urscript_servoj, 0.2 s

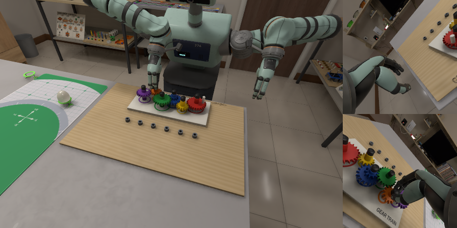R joints 150 62 -101 130 -127 87 -103, 516 -70 86, -1 0 -100, 100 -1 -1, 11, tips 13 26 104, 20 51 106, 6 48 106. L joints 81 116 -31 135 115 -81 79, 497 296 126, 1 0 -100, -100 1 -1, 35, tips 13 -15 104, 20 -63 106, 5 -63 106. Torso joints 37. Base. Camera 1075 151 482, -71 -19 -67, -29 96 3
servoj([2.6190, 1.0872, -1.7714, 2.2704, -2.2156, 1.5239, -1.8061]) # right
rq_move(219) # right
set_thumb([0.013, 0.026, 0.104]) # right
set_index([0.020, 0.051, 0.106]) # right
set_middle([0.006, 0.048, 0.106]) # right
servoj([1.4135, 2.0249, -0.5354, 2.3603, 1.9995, -1.4174, 1.3738]) # left
rq_move(144) # left
set_thumb([0.013, -0.015, 0.104]) # left
set_index([0.020, -0.063, 0.106]) # left
set_middle([0.005, -0.063, 0.106]) # left
set_torso([0.037])
set_base([0.000, 0.000, 0.0000])

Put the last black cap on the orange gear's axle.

rq_move(226) # right
set_thumb([0.013, -0.015, 0.105]) # left
